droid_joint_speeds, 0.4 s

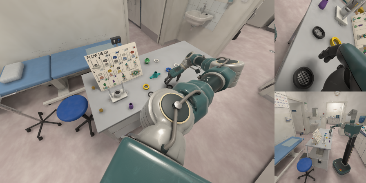R joints 102 124 -126 55 134 -83 -123, 40 -657 923, 0 0 -100, 72 69 0, 88, tips 15 -5 124, 24 99 126, 6 98 126, -10 40 66, -22 39 60. Torso joints 801. Base. Head -64 55. Camera 80 -72 1511, 25 -51 -82, -90 -44 0

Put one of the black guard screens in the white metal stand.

[0.07, 0.01, -0.08, 0.00, -0.01, 0.04, -0.01, 0.20, 0.000, 0.009, 0.000, 0.000, -0.012, 0.000, 0.000, -0.012, 0.000, 0.000, 0.000, 0.000, 0.000, 0.000, 0.000, 0.000, 0.000, 0.000, 0.000, 0.00, 0.00]
